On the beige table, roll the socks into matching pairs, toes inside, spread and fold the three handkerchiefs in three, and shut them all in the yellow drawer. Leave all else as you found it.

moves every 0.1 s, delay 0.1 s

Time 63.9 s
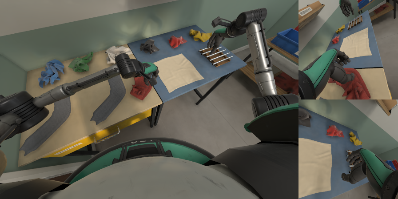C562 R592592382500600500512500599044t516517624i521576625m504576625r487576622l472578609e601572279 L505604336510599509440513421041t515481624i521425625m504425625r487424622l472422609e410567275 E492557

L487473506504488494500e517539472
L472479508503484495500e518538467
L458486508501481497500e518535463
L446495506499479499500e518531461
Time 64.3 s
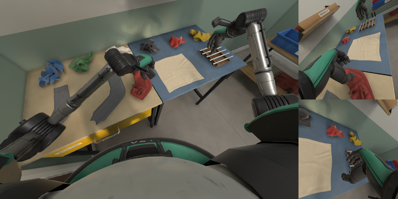C562 R592592382499600500512500599044t516517624i521576625m504576625r487576622l472578609e601572279 L498594339515597517456522413041t515481624i521425625m504425625r487424622l472422609e416582264 E492557

L437503501496477501500e518527460
L431511495494476502500e517523459
L430517489492477503500e516519460
L432521483491478504500e514515463
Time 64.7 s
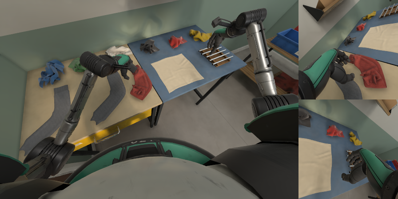C562 R592593382499600500512500599044t516517624i521576625m504576625r487576622l472578609e601572279 L472595338510598515486517402041t515481624i521425625m504425625r487424622l472422609e423594247 E492557

L438521478491480504500e513511467
L447520476491483505500e510507471
L458516478492486504500e508504478
L469511483494490503500e506502485
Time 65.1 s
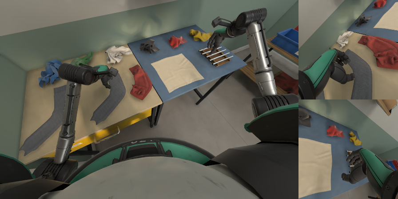C562 R592592382500600500512500599044t516517624i521576625m504576625r487576622l472578609e601572279 L448604329502600505512504401041t515481624i521425625m504425625r487424622l472422609e428599233 E492557

L482507489496494502500e504501491
L493503495
hold
hold
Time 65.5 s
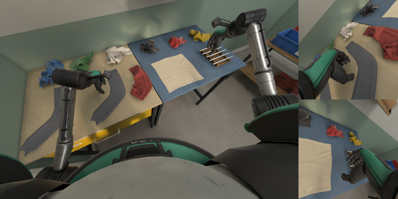C562 R592593382500600500512500599044t516517624i521576625m504576625r487576622l472578609e601572279 L441606325501600500519500402041t515481624i521425625m504425625r487424622l472422609e430600228 E492557

hold
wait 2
B500501502
B500504511
B501508525
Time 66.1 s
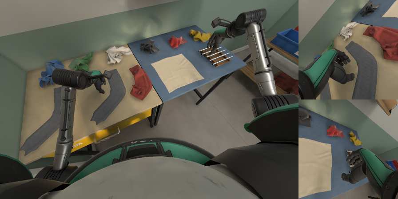C562 R592593382500600500512500599044t516517624i521576625m504576625r487576622l472578609e601572279 L441606325500600500519500402041t515481624i521425625m504425625r487424622l472422609e430600228 E492557

B501512540
B501516553
B501520564
B502523572
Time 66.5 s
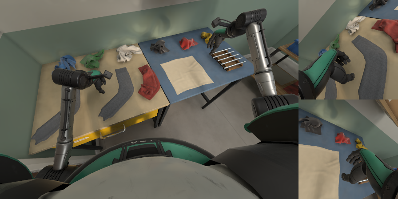C562 R592593382499600500512500599044t516517624i521576625m504576625r487576622l472578609e601572279 L441606325500600500519500402041t515481624i521425625m504425625r487424622l472422609e430600228 E492557

B501524577
B501524580
B501524579
B501523575
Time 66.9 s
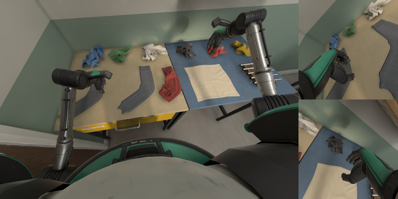C562 R592593382500600500512500599044t516517624i521576625m504576625r487576622l472578609e601572279 L442606325500600500519500402041t515481624i521425625m504425625r487424622l472422609e430600228 E492557

B501521567
B501518558
B501515546
B501511533
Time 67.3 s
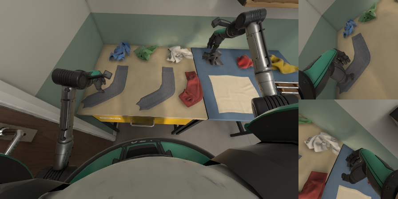C562 R592593382500600500512500599044t516517624i521576625m504576625r487576622l472578609e601572279 L442606325501600500519500402041t515481624i521425625m504425625r487424622l472422609e430600228 E492557

B501506518
hold
hold
hold
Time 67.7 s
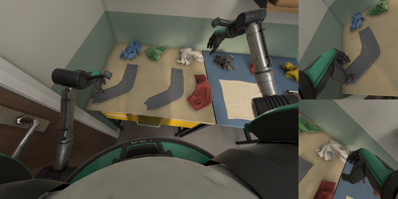C562 R592593382500600500512500599044t516517624i521576625m504576625r487576622l472578609e601572279 L442606325501600500519500402041t515481624i521425625m504425625r487424622l472422609e430600228 E492557

hold
hold
R477500500500499500500
R456502500500498500500t500501500
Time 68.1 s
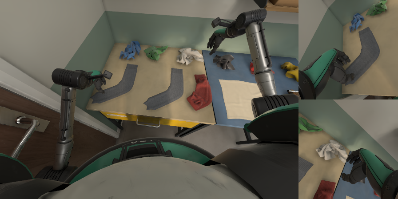C562 R592593382500600500512500599044t516517624i521576625m504576625r487576622l472578609e601572279 L442606325500600500519500402041t515481624i521425625m504425625r487424622l472422609e430600228 E492557

R444503500500497500500
R446503500500497500500 L499501500
R447503500500497500500 L499501500
R448504500500497500500 L499501500
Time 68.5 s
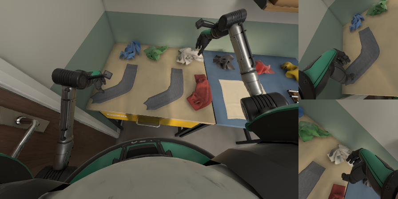C562 R573594383500600500509500600044t516517624i521576625m504576625r487576622l472578609e594575282 L442606325500600500519500402041t515481624i521425625m504425625r487424622l472422609e430600228 E492557

R450505500500497500500 L499501500
R452505500500497500500 L498501500
R453506500500497500500i500499500 L498502500
R454506500500497500500 L498502500
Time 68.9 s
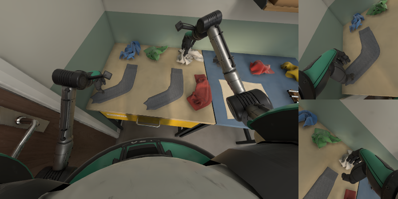C562 R553596383500600500505500600044t516517624i521576625m504576625r487576622l472578609e585577286 L441607325500600500519500402041t515481624i521425625m504425625r487424622l472422609e430599228 E492557

R455507500500497500500 L498502500
R457507500500497501500 L498502500
R458508501501497501500 L498503500
R459508501501497500500r500499500 L498503500
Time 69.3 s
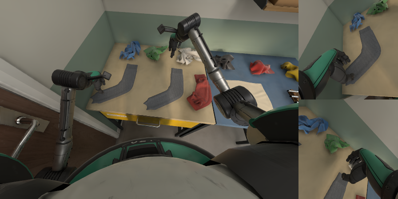C562 R534599383500600499501501600043t516517624i521575625m504576625r487576622l472578609e576579290 L440608325500600500519500402041t515481624i521425625m504425625r487424622l472422609e429599227 E492557

R461509500500497500500t500505500i500498500m500499500 L498503500
R462509500500497500500t499500500i500501500m501500500 L497503500
R464509501500497500500t499500500i500500501m500499500 L497503500
R464508501501497500500l500499500 L497503500
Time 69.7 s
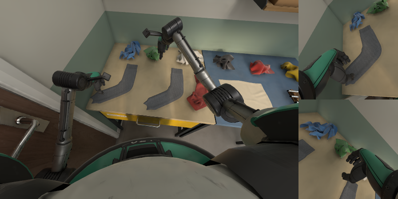C562 R518603383500600500497500600040t515520624i521575625m504576625r487576622l472578609e566579292 L439609325500600500519500402041t515481624i521425625m504425625r487424622l472422609e429599227 E492557

R466510501500497500500i500499500e484495507 L497503501
R467510501500497500500e489491509 L497504501
R469510502500497500500e488490509 L497504501
R470510502501497501500 L497504500
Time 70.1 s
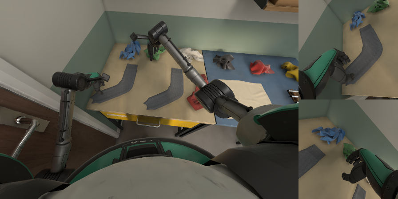C562 R504606383501600499492501600041t515519624i521575626m504575625r487576622l472577609e559576295 L438611325500600500519500402041t515481624i521425625m504425625r487424622l472422609e429599226 E492557

R471511501500497501500 L497504500
R473510501500497500500 L497505500r500501500l500501500
R474510503501497500500 L497505500
R475510503501498500500 L497505500
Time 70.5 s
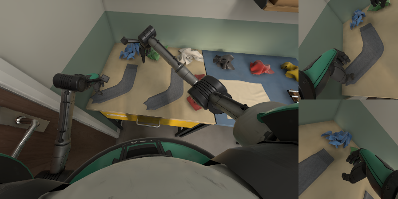C562 R492611384500600499488501599041t515519624i521575625m504575625r487576622l472577609e552574297 L437613326500600500519500402041t515481624i521425625m504425625r487424622l472422609e428599225 E492557

R475512502500498500500 L496507501
R475513502500498500500 L495510501
R475515503501498500500e481489503 L494513501
R476517503501498501500e482486505 L494515501
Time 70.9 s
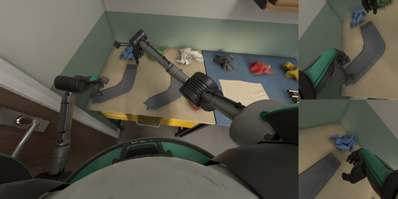C562 R482616385501600499485501599041t515519624i521575625m504575625r487576622l472577609e543571298 L435616326500600500519500402041t515481624i521425625m504425625r487425622l472423609e428599224 E492557

R479517503500498501500e482484505 L494516501
R482517502500498500500e481484503 L494517501
R486516501500498500500e483487502 L495516500
R491514501e487491500 L497514500
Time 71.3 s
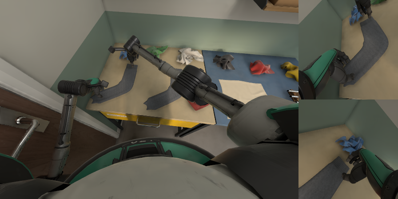C562 R473623386500600500482501598041t515519624i521575625m504575625r487576622l472577609e535565300 L433622327500600500519500402041t515481624i521425625m504425625r487425622l472423609e428599222 E492557

R496511501e492494498 L499511500
R499509500e495497499 L500510500
R500508500e497497499 L501508500
R500508499e497498500 L501508499
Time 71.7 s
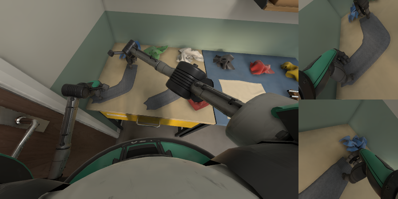C562 R471628387500600500481500598041t515519624i521575625m504575625r487576622l472577609e530562300 L432627327500600500519500402041t515481624i521425625m504425625r487425622l472423609e428599220 E492557

R500506500e497497500 L500507500
R500505500e497497500 L500505500
Re498498500 L500504499
hold
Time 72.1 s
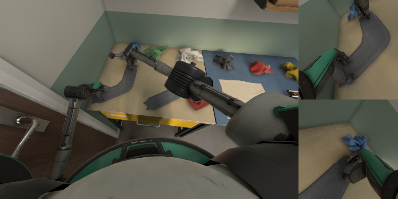C562 R471631387500600500481500598041t515519624i521574625m504575625r487576622l472577609e529560300 L432629327500600501519501402041t515481624i521426625m504426625r487425622l472423609e428599220 E492557

R500502500500499500500
Rt500501500
Lt501499500
Rt500502500i500498500m500498500r500497500l501498500 Lt501498500i500502500m500502500r500502500l500502500
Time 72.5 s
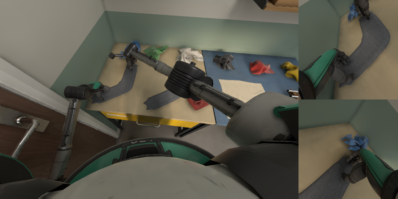C562 R470631387500600500480500598041t515518624i521574625m504575625r487576622l472577609e529561300 L432629327500600501519501402041t515481624i521425625m504425625r487425622l472423609e428599220 E492557

Rt500505500m500499500r500494500l501494500 Lt501495500m500501500r500505500l500505500
Rt501513498i500493499m500497499r500494500 Lt501487498i500507499m500503500r500505500l500505500
Rt502521495i500489498m500495499r500496500l500495500 Lt502479496i500511498m500505499r500504500l500504500
Rt502519495i500489498m500494499r500497500l500497500 Lt502481495i500511498m500506499r500503500l500503500
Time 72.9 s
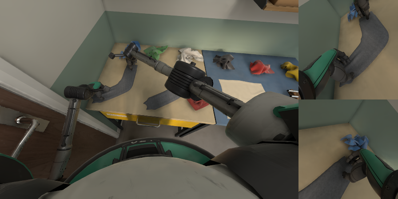C562 R470631387500600500480500598030t515526623i521570625m504573624r487570622l473572609e529561300 L432629327500600501519501402030t515474623i521429625m504427625r487430622l472428609e428599220 E492557

Ri500492499m500494500r500496500l500496500 Lt501487496i500509498m500506499r500504500l500504500
Rt500505499i500495499m500495500r500495500l500495500 Lt500495499i500506499m500505500r500505500l500505500
Rt499501501r500495500 Lt500499501
Ri500498500m500497500r500496500l500496500 Lt500498500i500504500m500503500r500504500l500504500
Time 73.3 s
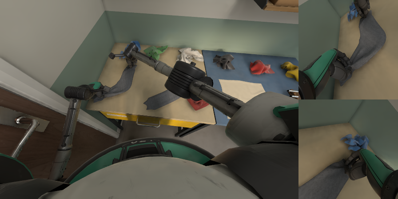C562 R471631387500600500480500598006t517542619i521560623m504565624r487565622l473567609e529561300 L432630327500600501519501402007t517458620i521439623m504435623r487435622l472433609e428599219 E492557

Rr500497500l500497500 Li500504500r500503500l500503500
Rt500502500i500497500m500497500r500497500l500496500 Lt500495499i500505500m500503501r500503500l500504500
Rt500504499i500496499m500497500r500497500 Lt500495498i500505499m500503500r500503500
Rt500506498i500495499m500496500l500498500 Lt501494498i500505499m500503500r500503500l500503500
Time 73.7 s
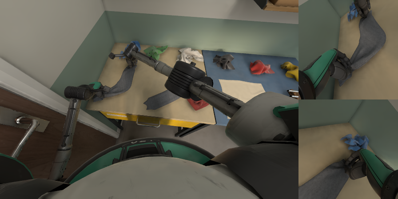C562 R471631387500600500480500598003t516542620i521558623m504562624r487561622l472562609e529561300 L432630327500600501519501402003t516457620i521441624m504438624r487439622l472437609e428599219 E492557

Rt501507498i500495499m500496500r500497500l500498500 Lt501492497i499507498m500504499r500503500l500503500
Rt501507498l500498500 Lt501493498m500503500
Rt501506498i500495499m500497500r500497500l500497500 Lt501492498
Rt501507497i499494498m500497499r500497500l500497500 Lt501491497i500508498m500503500r500502500l500501500
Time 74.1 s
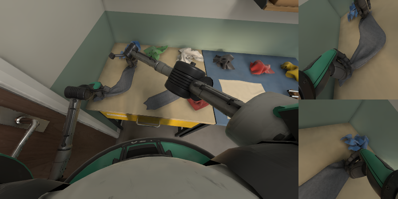C562 R471631387500600500480500598000t516546620i521556623m504558624r487557622l472560609e529561300 L432630327500600501519501402000t516457620i520442624m504441624r487442622l472440609e428599220 E492557

Ri499493498 Ll500502500
Rt501507498m500498500r500498500l500498500 Lt501491496i500509497m500504499r500502500
Lt501490496r500502500l500502500
Rt502508497i500492497m500498500r500499500l500498500
Ri500491497r500498500 Li499509497
Rt502509496m500498499l500498500 Lt501489496m500504499
